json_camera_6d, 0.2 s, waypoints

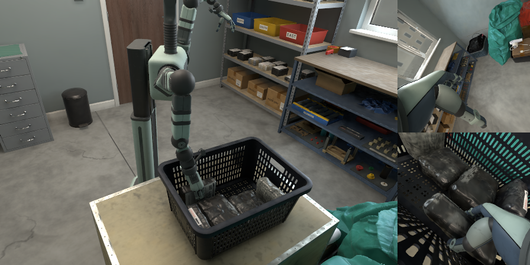R -3 246 1166, 0 53 85, 43 77 -47, 58, tips 13 7 104, 17 79 107, 3 75 105, -11 75 102. L 165 -639 1669, -4 84 54, -100 -8 4, 81, tips 13 10 103, 18 -89 104, 3 -89 105, -11 -90 102. Base. Camera 927, 4 -84 -55
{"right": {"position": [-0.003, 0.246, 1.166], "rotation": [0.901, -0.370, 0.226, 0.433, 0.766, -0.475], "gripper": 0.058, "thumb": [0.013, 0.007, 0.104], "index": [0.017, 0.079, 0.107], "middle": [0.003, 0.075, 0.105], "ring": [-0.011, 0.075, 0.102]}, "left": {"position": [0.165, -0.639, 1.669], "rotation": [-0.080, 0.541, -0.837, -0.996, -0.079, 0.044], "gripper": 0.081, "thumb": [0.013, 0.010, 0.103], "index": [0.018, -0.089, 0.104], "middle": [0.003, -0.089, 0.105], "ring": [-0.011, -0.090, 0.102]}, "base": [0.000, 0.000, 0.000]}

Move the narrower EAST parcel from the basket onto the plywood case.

{"right": {"position": [-0.003, 0.238, 1.160], "rotation": [0.908, -0.359, 0.218, 0.420, 0.773, -0.476], "gripper": 0.033, "thumb": [0.014, 0.037, 0.099], "index": [0.017, 0.066, 0.108], "middle": [0.003, 0.060, 0.103], "ring": [-0.011, 0.069, 0.102]}, "left": {"position": [0.166, -0.639, 1.669], "rotation": [-0.080, 0.540, -0.838, -0.996, -0.079, 0.045], "gripper": 0.081, "thumb": [0.013, 0.010, 0.103], "index": [0.018, -0.089, 0.104], "middle": [0.003, -0.089, 0.105], "ring": [-0.011, -0.090, 0.102]}, "base": [0.000, 0.000, 0.000]}
